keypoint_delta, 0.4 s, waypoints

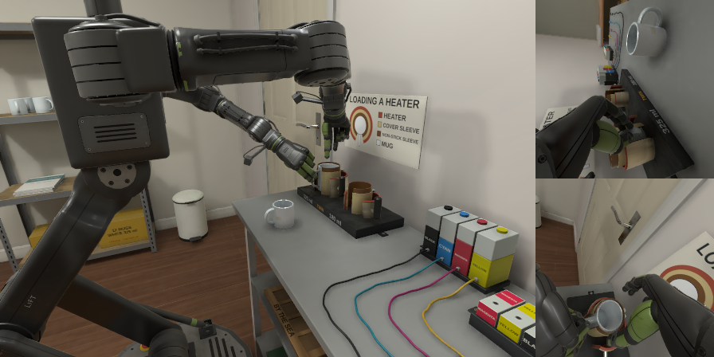R 187 227 912, -3 100 2, 36 -1 93, 82, tips 15 -2 125, 24 95 126, 6 96 125, -10 40 66, -21 40 59. L 122 306 891, 67 71 24, -34 0 94, 3, tips 15 -37 124, 24 -54 125, 6 -55 126, -10 -42 56, -22 -42 51. Base. Camera 394, -2 32 95, 100 5 0

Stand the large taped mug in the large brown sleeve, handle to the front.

R500494500502501505499501496t501499500i500500500m500500500r500500499l500500500 L499508500503500495500500503t501485494i498508497m499509496r500500500l500500500 B499500500
